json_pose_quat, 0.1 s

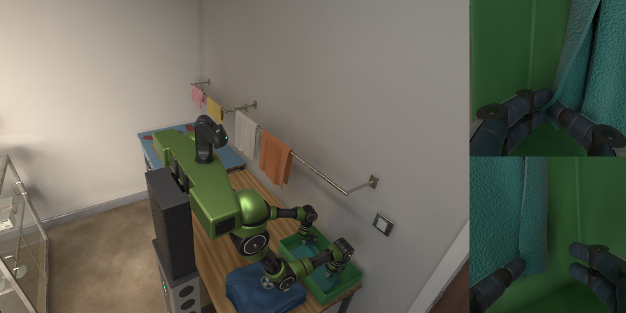R 647 -250 68, 47 8 -88, 88 -1 47, 43, tips 0 -31 145, 12 30 147, -12 29 147. L 683 -36 58, 50 -13 -86, -86 2 -50, 0, tips 0 5 145, 12 -4 147, -12 -4 147. Base. Camera -287 -760 1349, 43 73 -54, 87 -49 3
{"right": {"position": [0.647, -0.250, 0.068], "rotation": [0.143, 0.683, 0.688, 0.200], "gripper": 0.043, "thumb": [0.000, -0.031, 0.145], "index": [0.012, 0.030, 0.147], "middle": [-0.012, 0.029, 0.147]}, "left": {"position": [0.683, -0.036, 0.058], "rotation": [0.141, -0.664, 0.698, -0.227], "gripper": 0.000, "thumb": [0.000, 0.005, 0.145], "index": [0.012, -0.004, 0.147], "middle": [-0.012, -0.004, 0.147]}, "base": [0.000, 0.000, 0.000]}

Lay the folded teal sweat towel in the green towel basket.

{"right": {"position": [0.648, -0.251, 0.068], "middle": [-0.012, 0.028, 0.147]}, "left": {"position": [0.682, -0.037, 0.078], "rotation": [0.149, -0.653, 0.697, -0.255], "thumb": [0.000, -0.028, 0.121], "index": [0.012, 0.023, 0.130], "middle": [-0.012, 0.022, 0.131]}}
